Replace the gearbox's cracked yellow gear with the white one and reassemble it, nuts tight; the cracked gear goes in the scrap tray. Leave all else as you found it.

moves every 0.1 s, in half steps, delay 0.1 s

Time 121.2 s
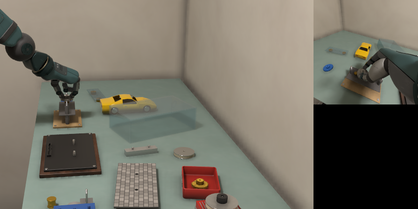C518 R434605584490586550599502516006t515532625i515563625m506544567e363504504

R500516500
R500510500
hold
hold
Rm500500501
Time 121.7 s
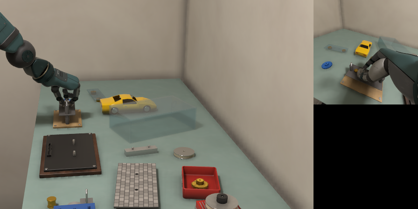C518 R434609584490586550599502516006t515532625i515563625m506544567e365505506

Rt500501499i500498499m500500502
Rt500497500i500502500m500500505
Rt500494500i500504500m500500505
Rt500494500i500505500m500500505
Ri500503500m500500502
Rm500500502
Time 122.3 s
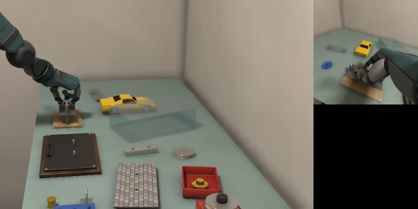C518 R434609584490586550599502516013t515527624i515567625m506543573e365505506

hold
R500498500
R500488500
R500478500
R500468498
R500464502
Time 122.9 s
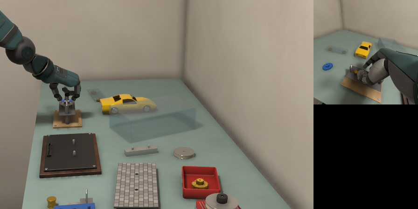C518 R434606584490586550599502516014t515526624i515567625m506543574e364505505

R500458520500496500500
R497458541500494500500
R495472566500490500500
R492488583500486500500
R488508592500486500500
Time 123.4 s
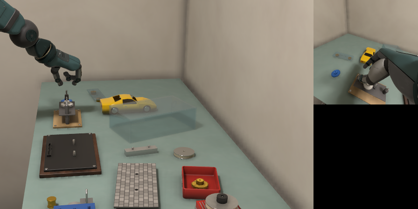C518 R434597594487586549598502522014t515526624i515567625m506543574e362504504

R485520588500486500500
R482536580500488500500
R482548572500490500500
R485556555502492500500
R488558537502494500500
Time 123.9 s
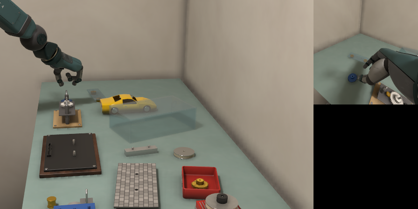C518 R430606616481587547594502533014t515526624i515567625m506543574e370510519

R493548517
R497534507
R498518502
hold
hold
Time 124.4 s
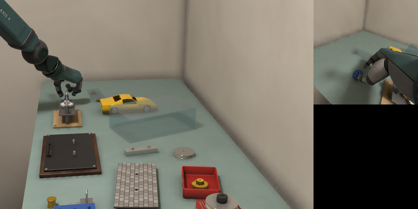C518 R429615619481586547594502535014t515526624i515567625m506543574e374515526

hold
R495514509500498500500t500501500i500499500
R491526518500496500500
R493524517
R496514511500498500500
hold
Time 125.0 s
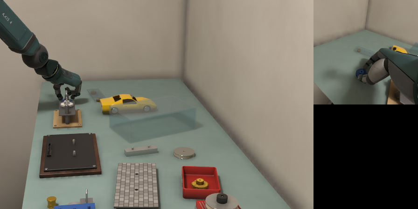C518 R427619622480586546593502537013t515527624i516567625m506543574e375517529

R498502502
hold
hold
Rt500504500i500495500
hold
Rt500504500i500495500
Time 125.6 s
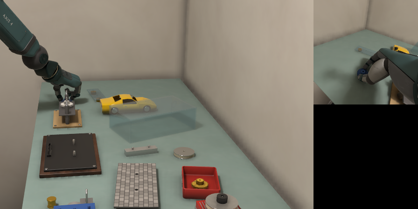C518 R427620623480586546593502537010t515529624i516565626m506543574e375517530

Rt500504500i500495500
Rt500504500i500495500
Rt500501500i500498500
Rt500504499i501495498m500500499
Rt500507498i501492497m500500497
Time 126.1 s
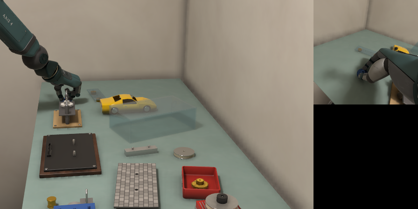C518 R427620623480586546593502537006t515531625i515561626m506543574e375517530

hold
Rm500500497
Rm500500497
Rm500500497
Rm500500497
hold
R502492500m500500497
R502480498
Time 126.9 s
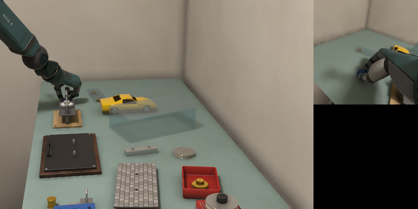C518 R427620623480586546593502537007t515531625i515561626m506544568e375517530

R501460494
R504442487500502500500m500500497
R512428465500506500500
R520424442500510500500
R523436421498512500500m500501499
